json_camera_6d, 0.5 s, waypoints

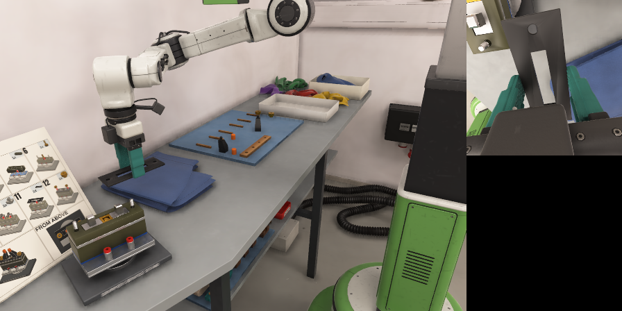R -245 29 826, 5 90 43, -68 -29 68, 55. Base. Camera 1397, -3 -91 -42
{"arm": {"position": [-0.245, 0.029, 0.826], "rotation": [-0.733, 0.324, -0.598, -0.678, -0.287, 0.676], "gripper": 0.055}, "base": [0.000, 0.000, 0.000]}

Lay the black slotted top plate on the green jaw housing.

{"arm": {"position": [-0.276, 0.080, 0.725], "rotation": [-0.753, 0.309, -0.581, -0.657, -0.301, 0.691], "gripper": 0.046}, "base": [0.000, 0.000, 0.000]}
